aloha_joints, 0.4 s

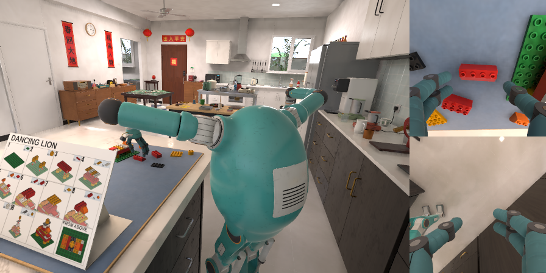R joints 78 105 -76 70 -72 88 -104, 362 -661 121, -1 -1 -100, -4 -100 1, 45, tips 0 -32 146, 12 30 146, -12 31 147. L joints 88 89 -84 97 -69 69 53, 466 375 55, 7 -21 -98, 86 50 -5, 76, tips 0 47 146, 12 -46 147, -12 -45 147. Torso joints 477. Base. Camera -629 620 502, 82 -49 -31, -50 -86 4
[1.533, 1.560, -1.469, 1.689, -1.202, 1.210, 0.922, 0.60, 0.000, 0.047, 0.146, 0.012, -0.046, 0.147, -0.012, -0.045, 0.147, 1.360, 1.836, -1.330, 1.220, -1.263, 1.535, -1.822, 0.36, 0.000, -0.032, 0.146, 0.012, 0.030, 0.146, -0.012, 0.031, 0.147, 0.477, 0.000, 0.000, 0.000]

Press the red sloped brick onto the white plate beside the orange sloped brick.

[1.619, 1.479, -1.492, 1.697, -1.344, 1.374, 1.047, 0.61, 0.000, 0.047, 0.146, 0.012, -0.046, 0.147, -0.012, -0.046, 0.147, 1.360, 1.837, -1.330, 1.221, -1.263, 1.535, -1.822, 0.36, 0.000, -0.031, 0.146, 0.012, 0.030, 0.146, -0.012, 0.031, 0.147, 0.477, 0.000, 0.000, 0.000]
